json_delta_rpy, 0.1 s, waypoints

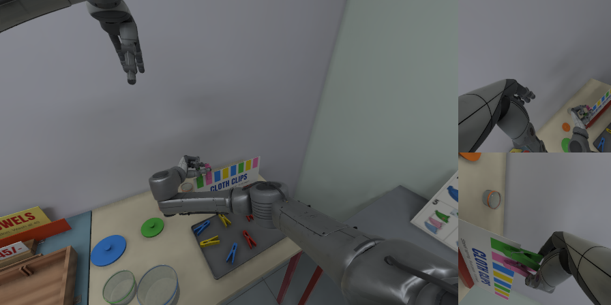R 781 -144 230, 18 -93 -32, 98 19 1, 10, tips 15 32 135, 17 67 137, 7 49 67, -11 47 60. L 676 22 638, 0 0 -100, -100 0 0, 104, tips 9 10 133, 25 -112 135, 7 -113 135, -11 -113 131. Base. Camera 142 -29 736, 79 -27 -56, -32 -95 0

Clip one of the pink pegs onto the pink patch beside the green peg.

{"right": {"position": {"x": 0.1, "y": -0.2, "z": -2.1}, "rotation": {"roll": 0.1, "pitch": 0.0, "yaw": 0.0}, "grip": 0.08, "thumb": {"thumb_x": 0.1, "thumb_y": 1.5, "thumb_z": -0.1}, "index": {"index_x": 0.1, "index_y": -0.7, "index_z": -0.9}, "middle": {"middle_x": -0.1, "middle_y": 0.0, "middle_z": -0.3}, "ring": {"ring_x": 0.0, "ring_y": 0.0, "ring_z": -0.1}}, "left": {"position": {"x": 0.3, "y": -0.2, "z": -0.2}}, "base": {"forward": 0.5, "left": 0.0, "turn_left": 0.0}}
